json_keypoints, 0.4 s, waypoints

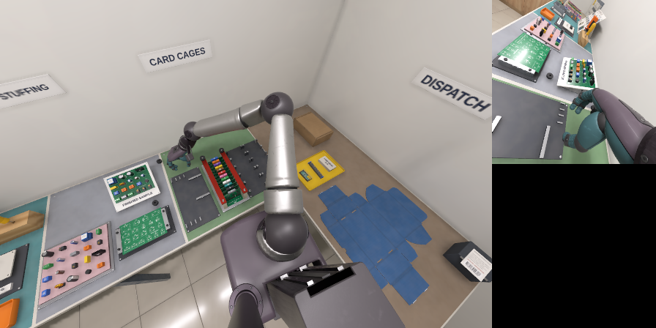R 533 278 133, 0 -1 -100, 15 99 -1, 46, tips 14 16 124, 24 77 125, 6 77 125, -10 40 66, -22 39 60. Base. Camera 9 130 824, 52 -19 -84, -34 -94 0
{"arm": {"points": [533.2, 278.9, 252.7, 528.4, 245.5, 132.9, 538.2, 310.8, 132.5], "thumb": [14.5, 16.2, 123.9], "index": [23.8, 77.5, 125.1], "middle": [6.1, 76.9, 124.7], "ring": [-9.9, 40.0, 65.8], "little": [-21.5, 38.6, 60.0]}, "base": [0.0, 0.0, 0.000]}

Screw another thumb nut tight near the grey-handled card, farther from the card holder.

{"arm": {"points": [464.0, 437.8, 246.6, 478.0, 407.3, 126.8, 451.0, 467.3, 126.5], "thumb": [14.4, 15.5, 123.9], "index": [24.4, 77.5, 125.0], "ring": [-9.9, 39.9, 65.8], "little": [-21.3, 38.6, 60.0]}, "base": [-0.1, -0.1, 0.000]}
